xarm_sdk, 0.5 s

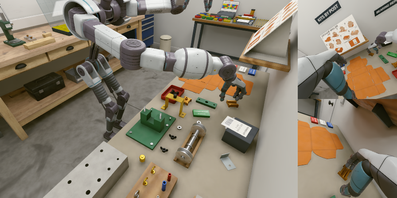R 990 -123 62, -2 1 -100, 82 57 -1, 67, tips 21 14 153, 34 102 155, 9 102 154. L 659 164 461, 0 0 -100, -100 0 0, 119, tips 22 14 152, 30 -130 154, 6 -130 154. Base. Camera 875 -1007 656, -32 71 -63, 91 42 0
right.set_servo_cartesian([989.7, -123.1, 61.6, -179.6, -1.0, 124.9])
right.set_gripper_position(480)
right.move_thumb(20.9, 14.3, 152.9)
right.move_index(33.6, 102.0, 154.6)
right.move_middle(9.0, 101.8, 153.9)
left.set_servo_cartesian([659.2, 164.1, 461.2, 180.0, -0.2, -90.0])
left.set_gripper_position(850)
left.move_thumb(21.5, 13.6, 151.9)
left.move_index(29.9, -129.6, 153.6)
left.move_middle(5.8, -130.1, 154.5)
base.move(0.0, 0.0, 0.0)

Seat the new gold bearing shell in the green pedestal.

right.set_servo_cartesian([1025.9, -118.7, 58.8, -180.2, 0.4, 120.3])
right.set_gripper_position(482)
right.move_thumb(20.9, 14.0, 152.9)
right.move_index(34.0, 102.0, 154.6)
right.move_middle(9.0, 102.0, 154.0)
left.set_servo_cartesian([659.2, 163.8, 461.9, 180.0, -0.3, -90.0])
base.move(-0.1, 0.0, 0.0)
